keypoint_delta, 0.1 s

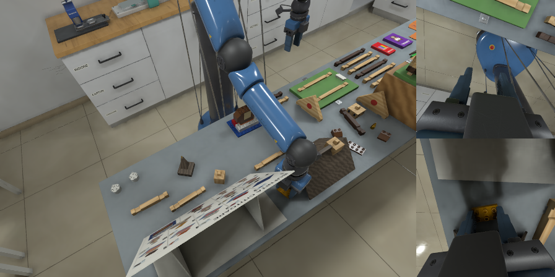R 186 731 311, 0 100 0, -69 0 73, 41. L 316 599 936, 0 100 0, -79 0 -61, 50. Base. Camera 750, -9 80 59, 99 11 0

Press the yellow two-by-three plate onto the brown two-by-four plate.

R498500500494500508508501493 L500500500 B500500500
